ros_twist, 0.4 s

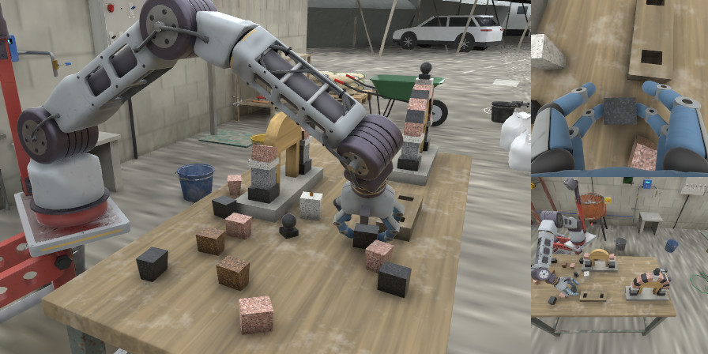R 760 -519 36, 45 35 -82, 62 -79 0, 66, tips 18 -41 146, 18 41 146, -18 28 146, -18 -27 145. Base. Camera 174 -1028 423, 52 78 -35, 83 -56 0

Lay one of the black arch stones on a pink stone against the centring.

twist: {linear: {x: 0.022, y: 0.019, z: 0.075}, angular: {x: -0.01, y: 0.01, z: 0.00}}
gripper: {position: 0.066}
thumb: {thumb_x: 0.000, thumb_y: 0.000, thumb_z: 0.000}
index: {index_x: 0.000, index_y: 0.000, index_z: 0.000}
middle: {middle_x: 0.000, middle_y: 0.000, middle_z: 0.000}
ring: {ring_x: 0.000, ring_y: 0.000, ring_z: 0.000}
cmd_vel: {linear: {x: 0.000, y: 0.000}, angular: {z: 0.000}}
